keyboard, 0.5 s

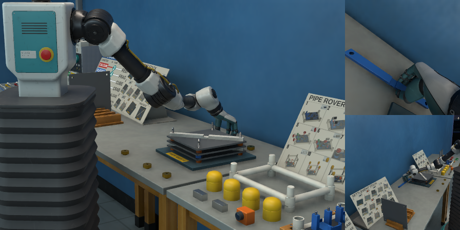R 226 600 2186, 0 100 1, 87 -1 50, 18, tips 15 27 125, 22 59 127, 4 60 125, -13 59 121, -27 58 109. Base. Camera 615, 0 22 98, 100 0 0

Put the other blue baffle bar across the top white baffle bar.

> r16 w1 x17 thumb 1 9 -3 index 0 -5 -1 middle 0 -3 -1
